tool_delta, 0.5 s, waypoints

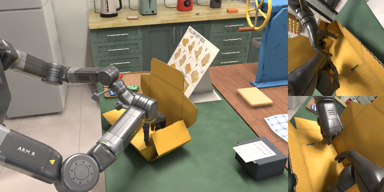R 8 648 844, 0 100 0, 34 0 94, 76, tips 15 1 124, 24 92 125, 7 92 125, -10 40 66, -21 39 59. L -48 654 966, 29 94 19, -63 4 77, 0, tips 15 -36 107, 20 -48 108, 6 -46 61, -10 -43 56, -22 -42 51. Base. Camera 688, -1 49 87, 100 3 0

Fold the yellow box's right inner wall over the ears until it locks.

R504498532500500503500t500500500i500500500m500500500r500500500l500500500 L500500501500500500500t506475482i505519482m500501502r500501500l500500500 B500500500
